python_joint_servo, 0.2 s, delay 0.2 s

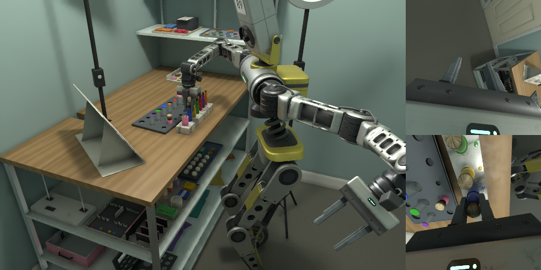R joints 92 74 -101 129 -95 82 -9, 330 -282 908, 0 0 -100, -89 45 0, 25. L joints 85 129 -73 50 128 -88 -37, 63 757 1089, 71 4 -70, 45 -80 41, 50. Torso joints 404. Base. Camera 360 1239 1606, -6 -87 -49, -100 7 0
right.servo_j([1.604, 1.298, -1.766, 2.247, -1.666, 1.437, -0.149])
right.gripper.move(0.025)
left.servo_j([1.488, 2.244, -1.278, 0.868, 2.227, -1.540, -0.641])
left.gripper.move(0.050)
torso.move(0.404)
base.move(0.000, 0.000, 0.000)

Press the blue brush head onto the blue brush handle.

right.servo_j([1.614, 1.300, -1.755, 2.250, -1.652, 1.454, -0.149])
right.gripper.move(0.000)
